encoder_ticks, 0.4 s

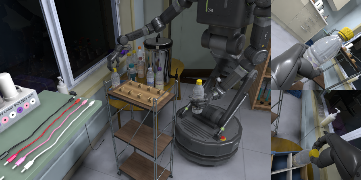R joints 17 47 -12 64 59 -42 -20, 489 -522 688, 0 -4 -100, 100 5 0, 22, tips 15 28 124, 24 63 125, 7 66 126, -10 43 56, -22 41 51. L joints -14 -1 -27 50 24 60 66, 291 47 612, 74 -67 -1, -67 -74 -3, 27, tips 16 -21 124, 24 -75 128, 4 -51 115, -12 -51 117, -28 -91 108. Torso joints 291. Base. Camera 1127 658 1278, -49 -71 -51, -80 60 -6
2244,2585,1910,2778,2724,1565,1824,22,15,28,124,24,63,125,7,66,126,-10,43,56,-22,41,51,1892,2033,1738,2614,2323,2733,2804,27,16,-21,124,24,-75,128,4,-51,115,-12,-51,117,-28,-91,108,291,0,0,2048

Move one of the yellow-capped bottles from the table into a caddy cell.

2252,2568,1904,2741,2731,1586,1794,7,17,60,111,21,50,120,5,48,118,-10,43,56,-21,41,52,1888,2033,1739,2621,2324,2726,2800,12,17,-30,124,24,-72,128,5,-49,113,-12,-48,115,-27,-92,108,291,0,0,2048
